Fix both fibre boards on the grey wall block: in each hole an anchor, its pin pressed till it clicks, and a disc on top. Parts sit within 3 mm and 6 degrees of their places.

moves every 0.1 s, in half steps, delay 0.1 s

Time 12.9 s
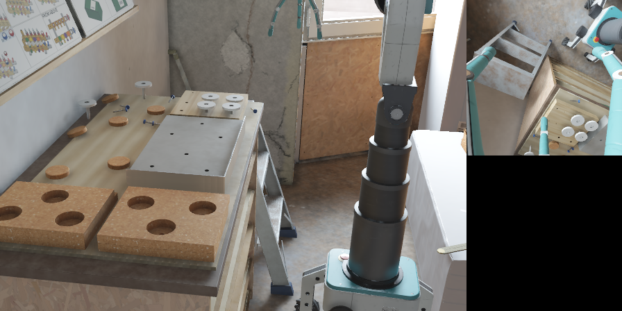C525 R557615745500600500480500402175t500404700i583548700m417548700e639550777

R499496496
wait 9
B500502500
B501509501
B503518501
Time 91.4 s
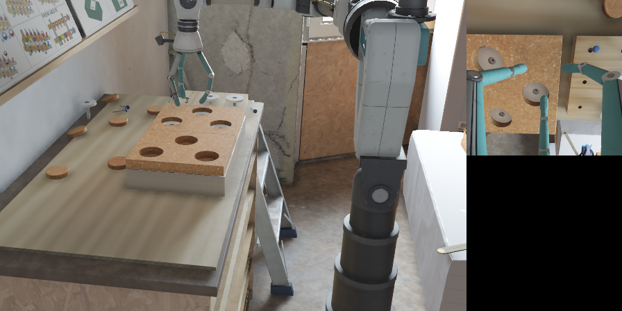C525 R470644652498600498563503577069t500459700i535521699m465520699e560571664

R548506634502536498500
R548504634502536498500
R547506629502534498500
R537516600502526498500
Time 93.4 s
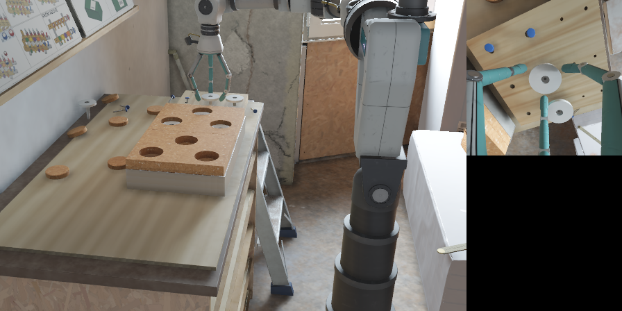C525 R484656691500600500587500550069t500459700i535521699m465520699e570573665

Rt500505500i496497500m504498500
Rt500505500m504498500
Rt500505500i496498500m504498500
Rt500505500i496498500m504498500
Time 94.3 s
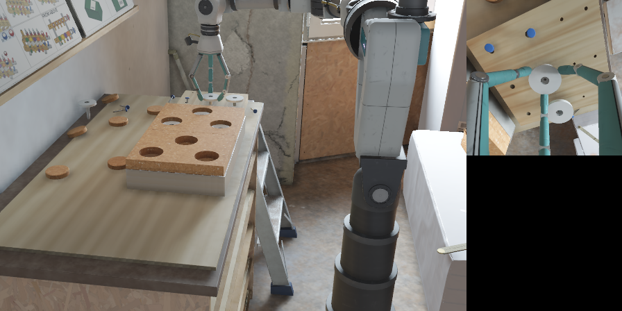C525 R484656691500600500587500550053t500469700i529517700m471517700e570573665

Rt500512497i485491496m515491496
hold
Rt500510498
hold
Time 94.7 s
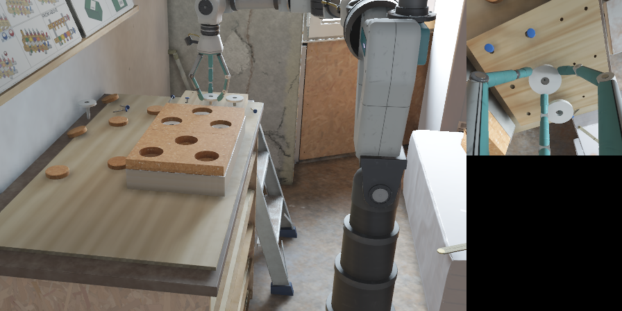C525 R484656691500600500587500550050t500471699i527516699m472517699e570573665

Ri486493496
hold
R503492497
R503468497
R502440492500502500500
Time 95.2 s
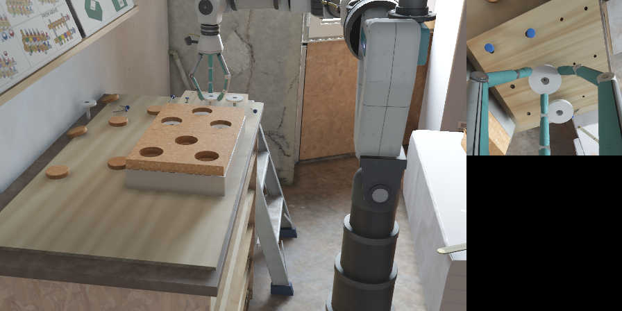C525 R484656691500600500587500550050t500471699i527516699m472517699e570573665

R499418469500512500500
R495414438500524500500e503480503
R489426401500538500500
R488440377498550500500
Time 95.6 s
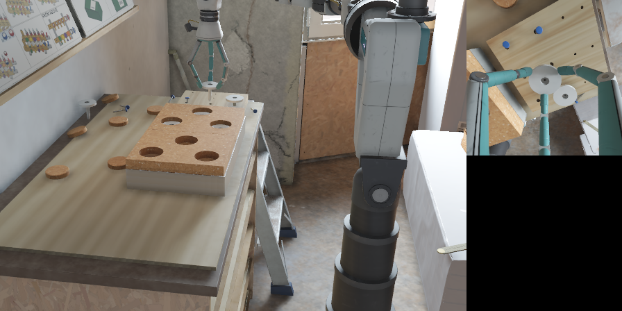C525 R483643685499600500591501542050t500471699i527516699m472517699e571570666

R487452362498556500500
R486456358498558500500t500509498i486494497
R485458355498560500500
R485462355498560500500
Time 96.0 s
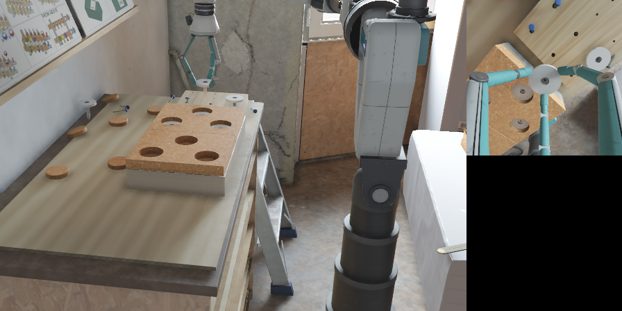C525 R480634662499600500600501510050t500471699i527516699m471516699e570569666

R487470354496562499500e458492495
R485476353496562499500e451494491
R486484351496562499500
R486492351496562499500
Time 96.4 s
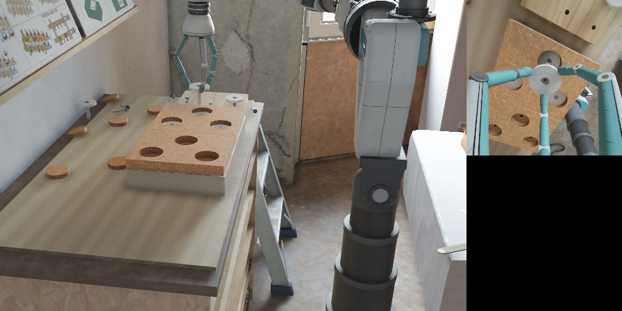C525 R477630636499600499596501473050t500471699i527516699m471516699e563568665

R486498351498562500500
R487502354498562500500
R488504352496562499500e417504469
R486508358496560499500e416504465
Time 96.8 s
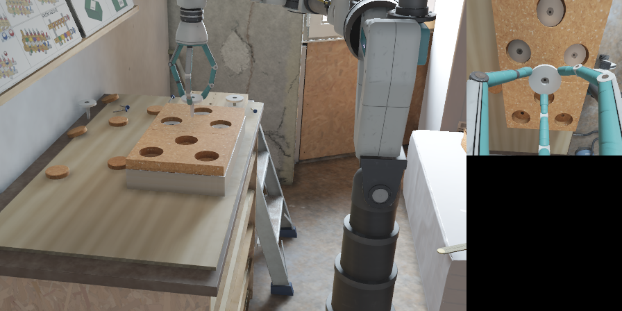C525 R474630610498600499579501439050t500471699i527516699m471516699e549568661

R491518385496548499500e433504469
R493526421498532500500
R499524459498518500500
hold
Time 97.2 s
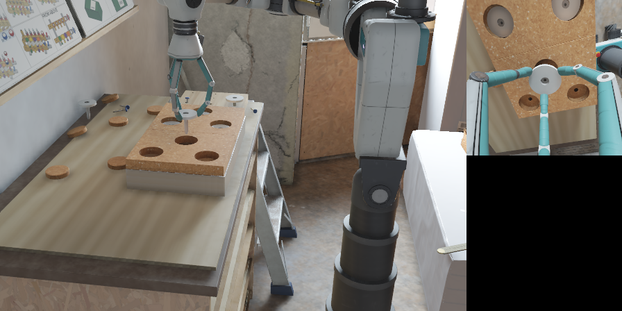C525 R471633591499600498560499420050t500471699i527516699m471516699e536569655

Rm516493496
hold
hold
R503514497
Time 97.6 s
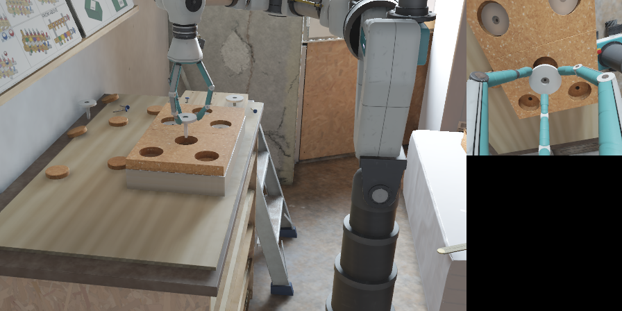C525 R471634590499600497559499419050t500471699i527516699m472517699e535570655

R503532495
R503546495
R503548497
R502548498
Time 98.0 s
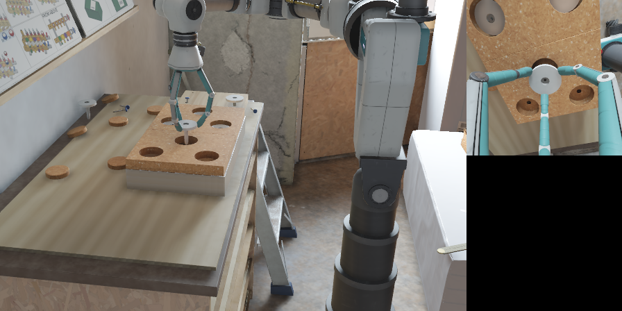C525 R471640590499600497559499419050t500471699i527516699m472517699e535572655

R502542498t500506499i489495498m511493497
R500526498t500502499i496498499m504498499
R501510496t500499500i501500500m499500500
R501500496t500499500i501501500m499501500
